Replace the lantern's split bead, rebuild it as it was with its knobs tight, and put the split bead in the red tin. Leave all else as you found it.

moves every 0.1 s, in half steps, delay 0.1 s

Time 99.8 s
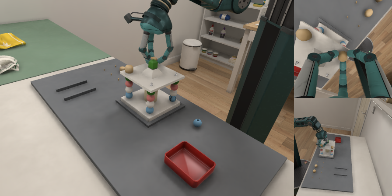C534 R508568412500600500574500567025t500479652i518510652m482510652e580524452

R500500500500484500500t500505498i493496496m506496497
R502502501501444498500t500512495i486492491m514492492
R500502500501406498500t500513494i484491490m516491491
R500500500500386500500t500510496i488493494m511493494
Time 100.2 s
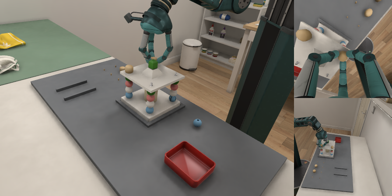C534 R509568412500600500566500575021t500480652i516509651m484509651e579524452

R500500500498382499500t500511496i486492493m513493493
R500500500500382500500t500512495i484491491m515491492
R500500500500386500500t500510496i487492493m512493494
R500500500500410500500t500503498i495497498m504498498
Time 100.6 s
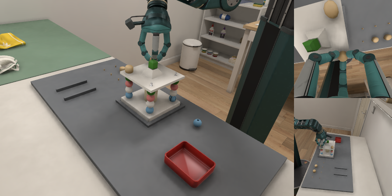C534 R509568412500600500489500599020t500481651i516509651m485509651e569522450

R500500500501442498500t500499500i501500500m499500500
R500500500501488498500t500498500i501501500m499501500
R500500500500530500500t500498500i502501500m499501500
R502500501500572500500t500498500i502501500m498501500
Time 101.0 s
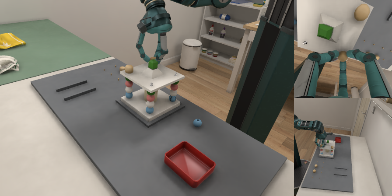C534 R508568412500600500449500586023t500479652i517510652m483510652e561520448

R502500501500602500500t500497500i503502500m497502500
R500500500500616500500t500498500
R500500500499616502500t500501501i499499501m501499501
R501500498499616502500t500503501i497498501
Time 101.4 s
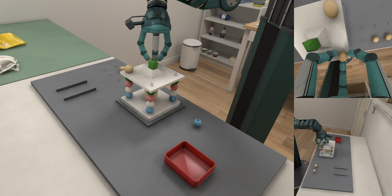C534 R509568412501600500510499599030t500476652i520511652m480511652e571523451

R501500498499610502500t500503501m503498501
R501498498499578502500t500505500i496498500m504498500
R500498500499542502500t500504499i495497498m505497498
R500500500500516500500t500509496i488493494m512493494
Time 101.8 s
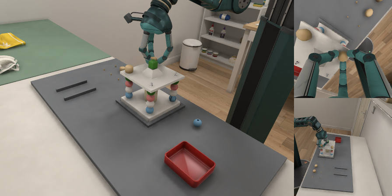C534 R509568412500600500574500567024t500479653i517510653m482510653e580524452

Rt500513493i483490489m517490489
Rm517490490
Rm516491491
hold
R500498500500492500500
